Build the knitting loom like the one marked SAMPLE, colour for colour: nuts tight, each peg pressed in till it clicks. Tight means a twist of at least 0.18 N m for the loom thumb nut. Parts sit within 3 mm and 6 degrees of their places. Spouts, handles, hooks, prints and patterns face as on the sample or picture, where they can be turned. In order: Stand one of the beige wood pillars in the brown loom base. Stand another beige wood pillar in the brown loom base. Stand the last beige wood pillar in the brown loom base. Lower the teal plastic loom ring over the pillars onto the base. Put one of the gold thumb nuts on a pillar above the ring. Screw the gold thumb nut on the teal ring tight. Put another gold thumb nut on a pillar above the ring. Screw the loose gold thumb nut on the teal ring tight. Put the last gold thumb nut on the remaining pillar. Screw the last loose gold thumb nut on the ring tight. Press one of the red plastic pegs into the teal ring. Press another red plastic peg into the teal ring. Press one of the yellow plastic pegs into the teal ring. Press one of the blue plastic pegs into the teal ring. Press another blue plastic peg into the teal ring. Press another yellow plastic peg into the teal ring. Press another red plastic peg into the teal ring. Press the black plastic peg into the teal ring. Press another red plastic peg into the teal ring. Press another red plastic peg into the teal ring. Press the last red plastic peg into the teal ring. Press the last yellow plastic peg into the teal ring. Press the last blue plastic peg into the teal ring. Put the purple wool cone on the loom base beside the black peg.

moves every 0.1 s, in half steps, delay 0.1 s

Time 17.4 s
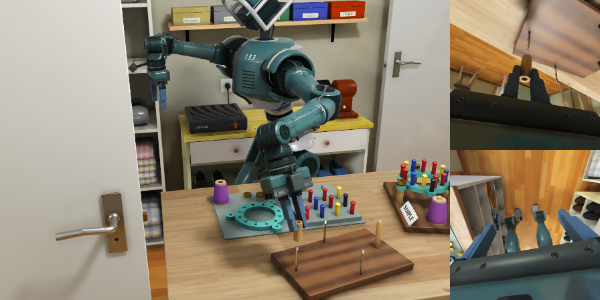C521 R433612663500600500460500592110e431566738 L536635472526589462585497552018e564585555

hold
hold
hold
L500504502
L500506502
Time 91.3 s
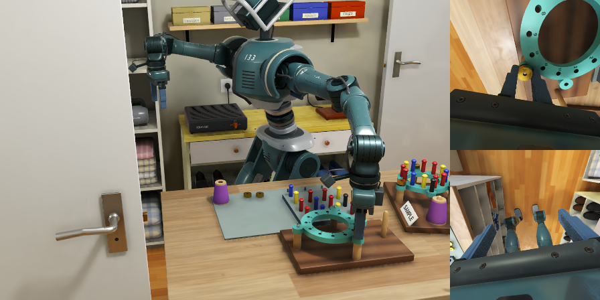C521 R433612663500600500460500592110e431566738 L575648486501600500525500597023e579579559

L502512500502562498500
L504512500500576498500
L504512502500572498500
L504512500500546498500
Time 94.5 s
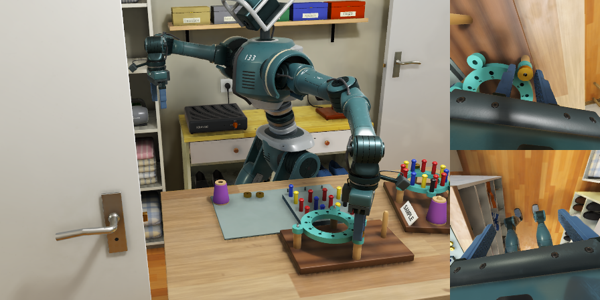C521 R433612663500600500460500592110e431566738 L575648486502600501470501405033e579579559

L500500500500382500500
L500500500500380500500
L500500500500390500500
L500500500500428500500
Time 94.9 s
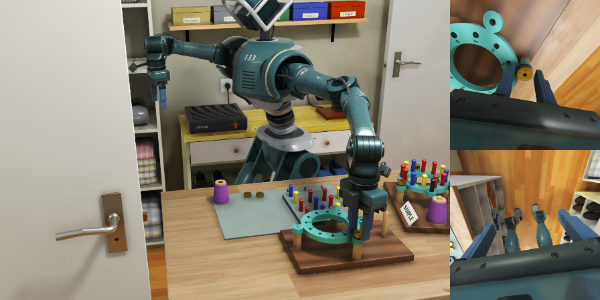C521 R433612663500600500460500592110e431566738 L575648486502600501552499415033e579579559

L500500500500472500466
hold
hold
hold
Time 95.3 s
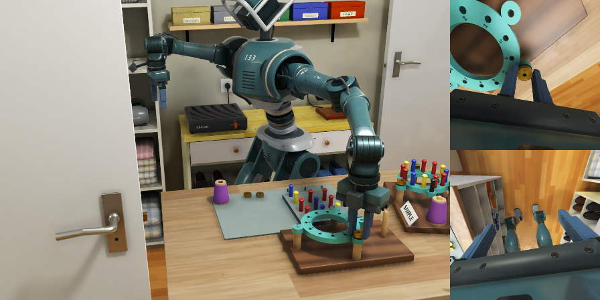C521 R433612663500600500460500592110e431566738 L575648486502600501569499428024e579579559

L500500500500504500500
L500502500500530500500
L500504500500560500500
L500506500500576500500
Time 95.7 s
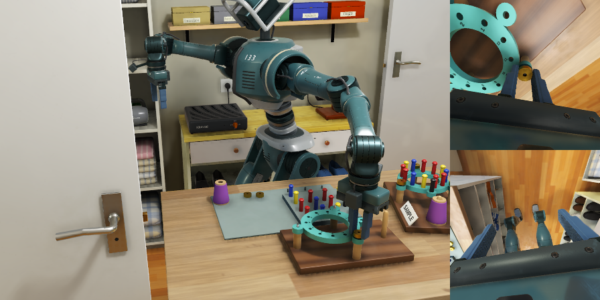C521 R433612663500600500460500592110e431566738 L575648486502600501558499419023e579579559

L500508500500574500500
L500508500500546500500
L500508500500518500500
hold
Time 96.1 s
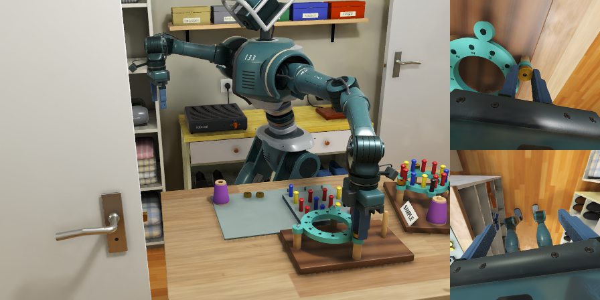C521 R433612663500600500460500592110e431566738 L575648486502600501521500402023e579579559

hold
L500508500500530500500
L500508500500562500500
L500508500500576500500
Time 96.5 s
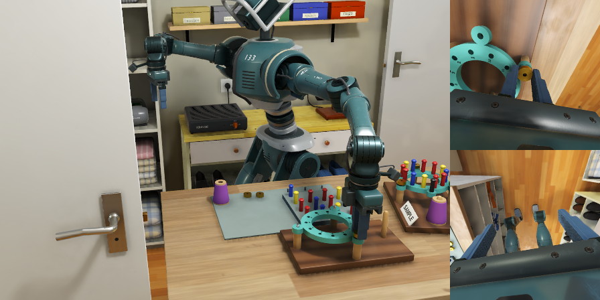C521 R433612663500600500460500592110e431566738 L575648486502600501506500400023e579579559

L500510502500572500500
L500508502500548500500
hold
hold
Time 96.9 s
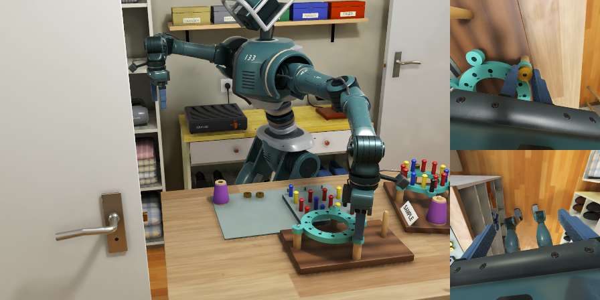C521 R433612663500600500460500592110e431566738 L575649486502600500467501406023e579579559

hold
L500510502502542500500
L500510502502576500500
L500510502500560500500
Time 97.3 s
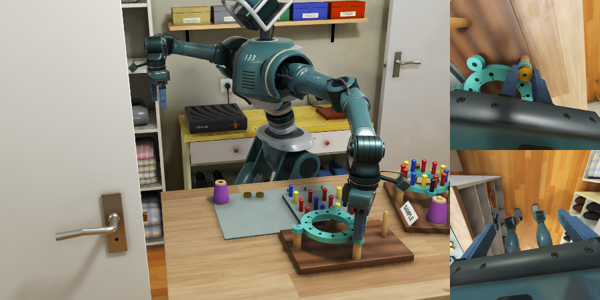C521 R433612663500600500460500592110e431566738 L575649486502600500449501414023e579579559

L500510502500524498500
hold
L500510502502504500500
hold
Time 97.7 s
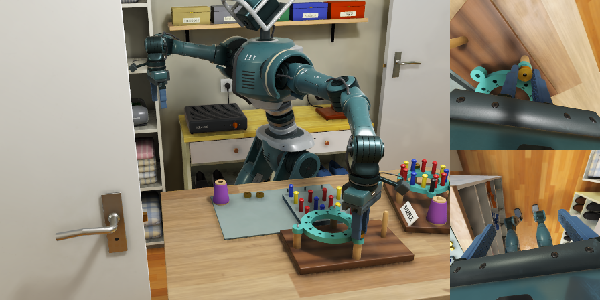C521 R433612663500600500460500592110e431566738 L575649486502600500435501424023e579579559

L500510502502502500500
L500508502
L500506502
L500502502502502500510
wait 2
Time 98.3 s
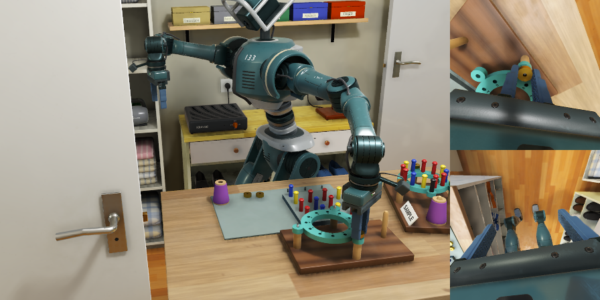C521 R433612663500600500460500592110e431566738 L575649486502600500434501425023e579580559

hold
L500496502
L500482500
L498464502500500498504
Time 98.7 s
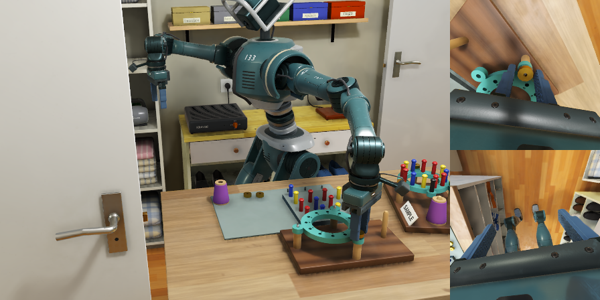C521 R433612663500600500460500592110e431566738 L575649486502600501433502425033e579579559

L486448520500498500500
L476446542500496500500
L466472568500494500500
L454504586500492500500
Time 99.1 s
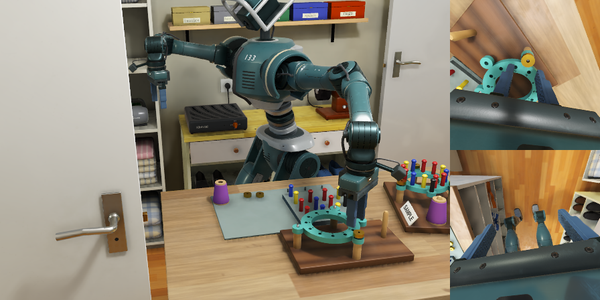C521 R433612663500600500460500592110e431566737 L572639490502600500434502425037e582566562

L448522594502492500500e524430540
L446522596502492502500
L446522594502494502500
L446522594500494500500
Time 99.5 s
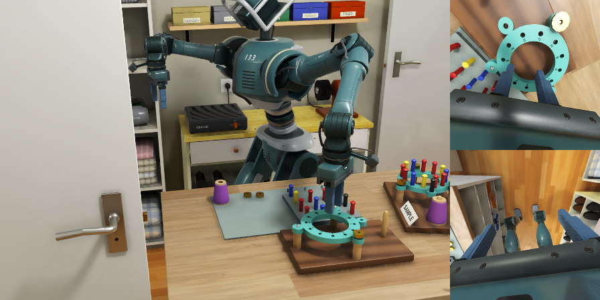C521 R433612663500600500460500592110e431566737 L562642508502600500438501421037e586551570

L446522592500494500500
L446522594502492500500
L448522592502492500500e484472510
L446522592502494500500
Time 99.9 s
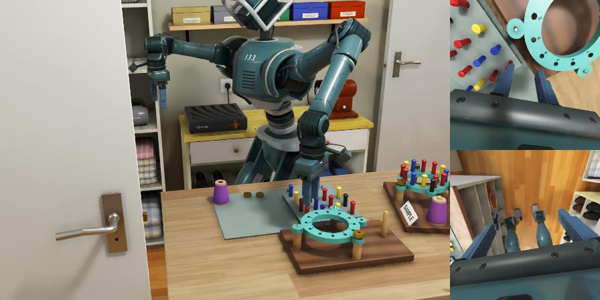C521 R433612663500600500460500592110e431566737 L551646527502600500442501418037e584541574

L446520592500494502500
L446522592500494502500
L448520590500492500500
L448522592502492500500e446486490
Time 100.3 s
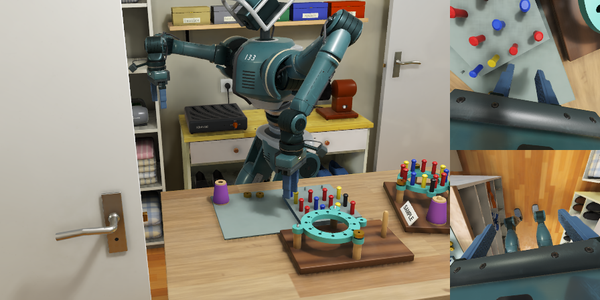C521 R433612663500600500460500592110e431566737 L540650547501600500446500416037e578536575

L448522592502492500500e440490488
L448522590500492500500e428492488
L452522586500492500500e426498488
L458522578502494500500e466524476
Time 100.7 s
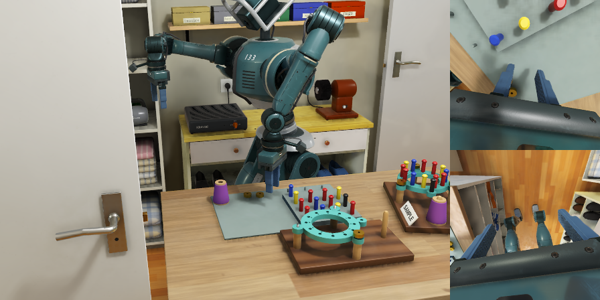C521 R433612663500600500460500592110e431566737 L529655566501600500451501413037e564533573

L474524550502496502500e540568458
L490526520502496502500e610618452
L494520506e604616466
L494510504e548564486
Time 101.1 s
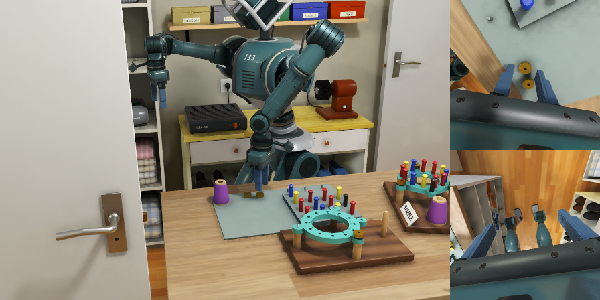C521 R433612663500600500460500592110e431566738 L524659577501600501454501411037e569546565

L498502502e510516496
hold
hold
L500508498e512520496
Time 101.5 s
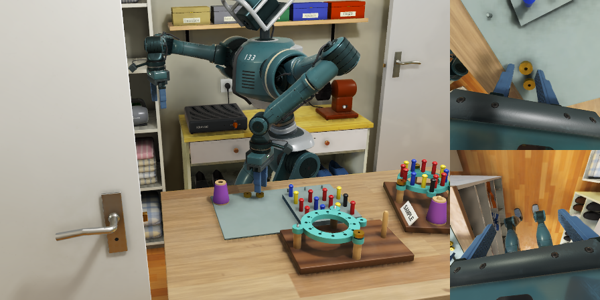C521 R433612663500600500460500592110e431566738 L523661578501600501454501411037e575554563

L498518498498500500500e526552492
L496526500e528566490
L498528500e520560492
L498520500e510536494
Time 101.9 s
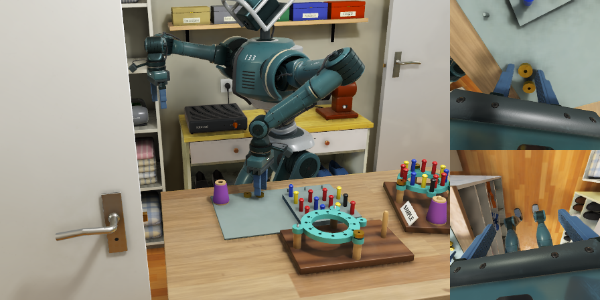C521 R433612663500600500460500592110e431566738 L522664577501600500454500411037e579562562

Le504516498
hold
L500500500500500500462
L500500500
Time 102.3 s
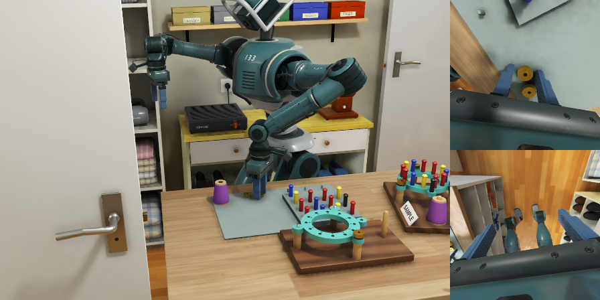C521 R433612663500600500460500592110e431566738 L522667578501600500454500411037e581567561

hold
hold
hold
hold
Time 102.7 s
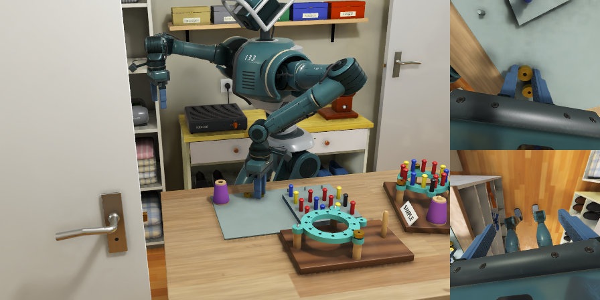C521 R433612663500600500460500592110e431566737 L522667577501600500454500411024e581567561

L500482500
L502462496500498500500
L506448472500486500500
L512448446500474500500
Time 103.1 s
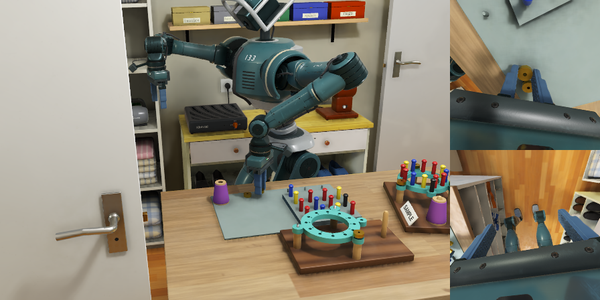C521 R433612663500600500460500592110e431566737 L522662577501600500455500411024e581563562

L518458422500466500500
L522472410500462500500
L522480404500460500500
L522480404500462500500
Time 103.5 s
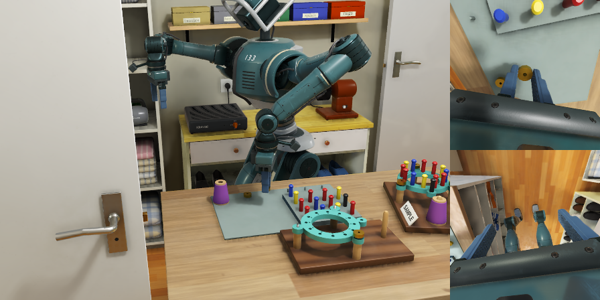C521 R433612663500600500460500592110e431566737 L526654560501600500479500402024e584552568

L522478404500462500500
L522478406498460500500
L522480404498460500500
L524480404500460500500
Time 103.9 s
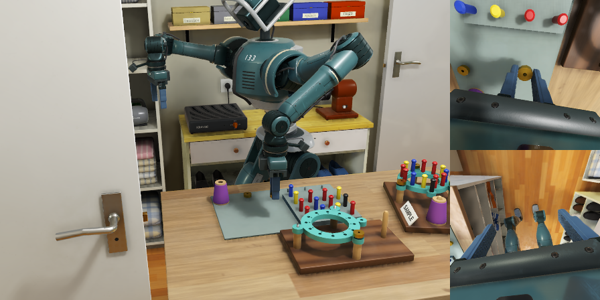C521 R433612663500600500460500592110e431566738 L531650540501600500507500400024e585551569

L522480406500462500500
L522480406500462500500
L522478404498460498500
L522480406498460498500
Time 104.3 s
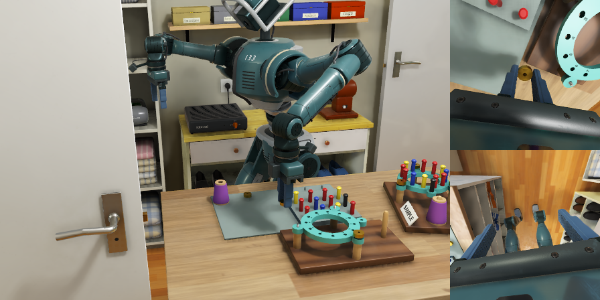C521 R433612663500600500460500592110e431566738 L536645520501600501535500406024e584555567

L520480408498462500500
L520484412498466500500
L516502436500474500500
L510518464500486500500e492556484
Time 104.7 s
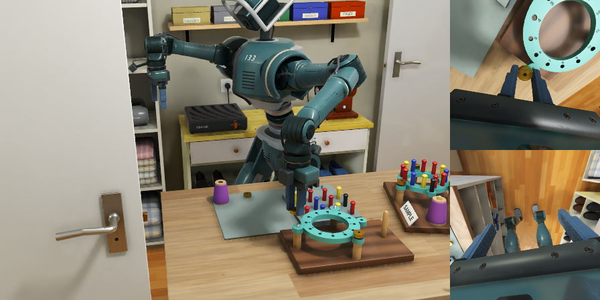C521 R433612663500600500460500592110e431566738 L540642502502600500558499419024e581565562

L504516484498494500500e500532494
Le500508498
L500500500
hold
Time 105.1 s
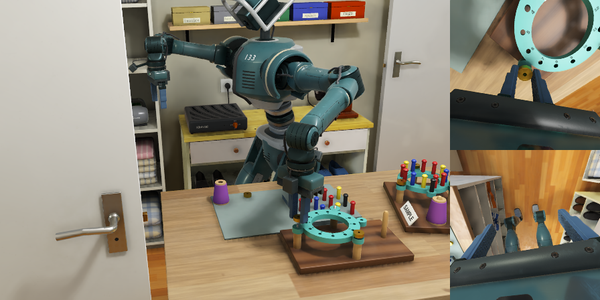C521 R433612663500600500460500592110e431566738 L541645499502600500562499421024e580572560

hold
L498502500
L498506500
L498512500
L500514498
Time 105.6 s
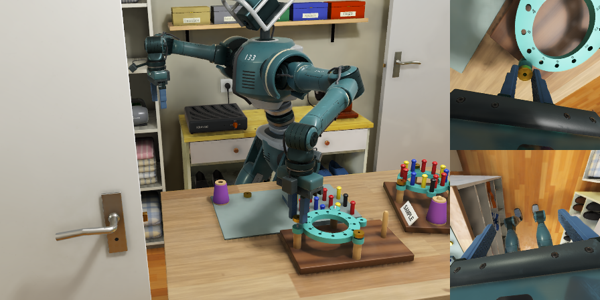C521 R433612663500600500460500592110e431566738 L540645499502600500562499421024e580572560

L500514498
L500512500
hold
hold
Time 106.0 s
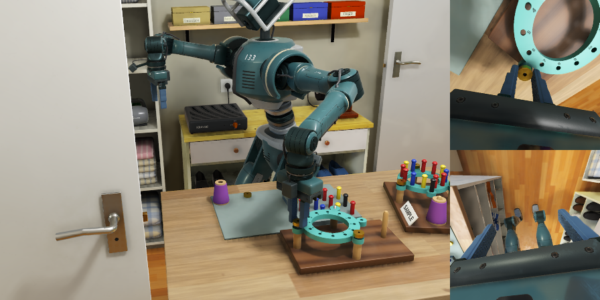C521 R433612663500600500460500592110e431566738 L540648499502600500562499421024e579574560

L500504500500546500500
L500504500500592500500
L500504500500614500500
L498504500500616500500
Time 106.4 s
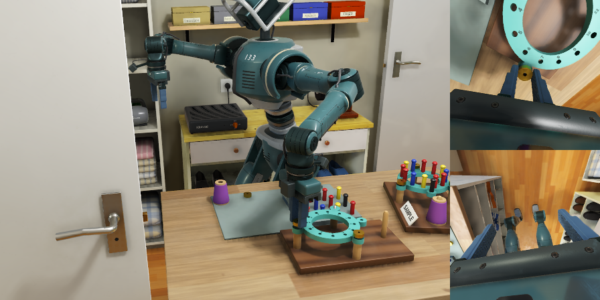C521 R433612663500600500460500592110e431566738 L540648499502600500535499406024e580574560

L498502500500616500500
L498502500500618500500
L498502500500616500500
L498502500500616500500
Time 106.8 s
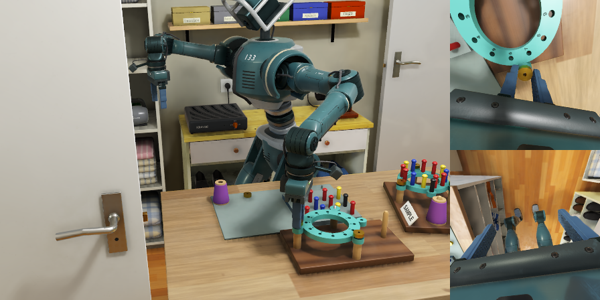C521 R433612663500600500460500592110e431566738 L540648499502600500454501411024e580575560

L498502500500616500500
L498502500500616500500
L498502500500616500500
L498502500500614500500
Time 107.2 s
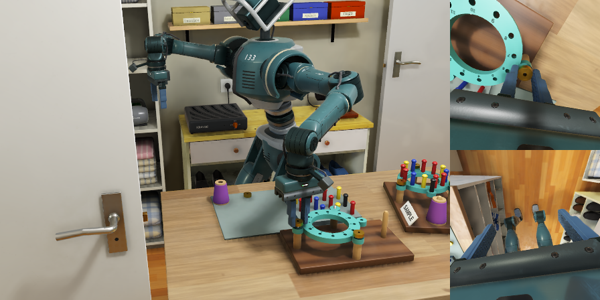C521 R433612663500600500460500592110e431566738 L540648499502600500404502474024e580576560

L498502500500614500500
L498502500500616500500
L498502500500616500500
L498502500500616500500
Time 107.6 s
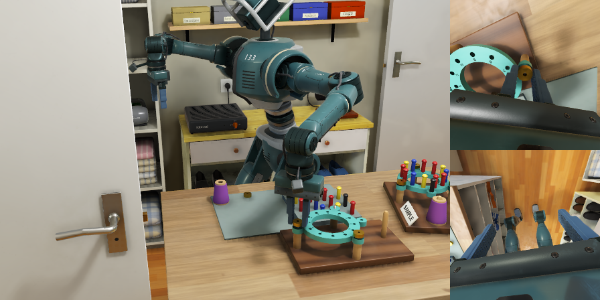C521 R433612663500600500460500592110e431566738 L540648499502600500415502553024e580576560

L498502500500614500500
L498502500500616500500
L498504500500616500500
L498504500500616500500
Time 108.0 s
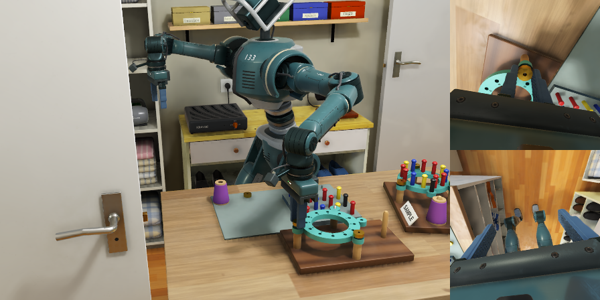C521 R433612663500600500460500592110e431566738 L540648499502600500481500598024e580576560

L498504500500616500500
L498504500500616500500
L498504500500616500500
L498504500500616500500
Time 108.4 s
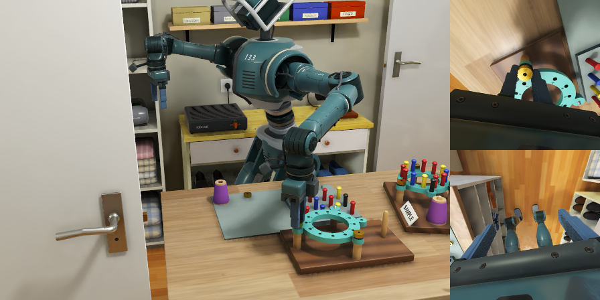C521 R433612663500600500460500592110e431566738 L540648499502600500559499580024e580576560

L498504500500616500500
L498504500502616500500
L498504500502614500500
L498504500500606500500
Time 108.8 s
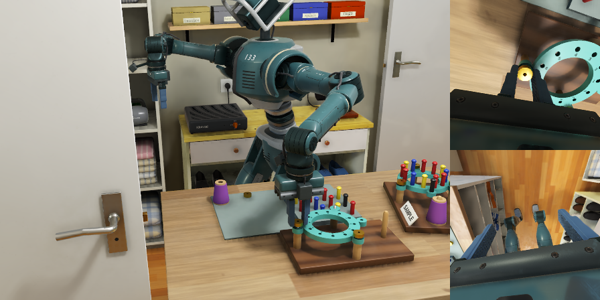C521 R433612663500600500460500592110e431566738 L540648499502600500599498510024e580576560

L498504500500570500500
L498504500500528500500
hold
hold
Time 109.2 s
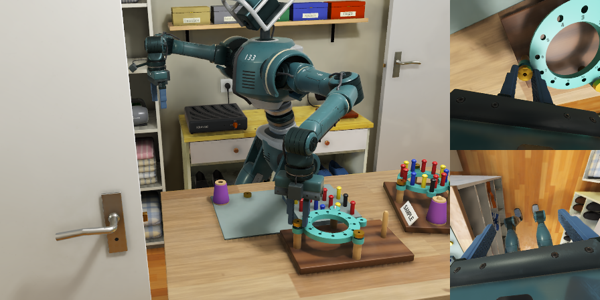C521 R433612663500600500460500592110e431566738 L540648499502600500592498460024e580576560

L500500500500500500500
hold
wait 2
L500500500500500500510
L500500500500500500509
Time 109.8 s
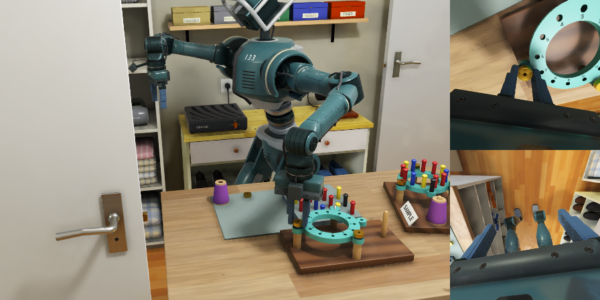C521 R433612663500600500460500592110e431566738 L540648499502600500591498459024e580576560

hold
hold
L500500500500496500500
L500502500500462500500
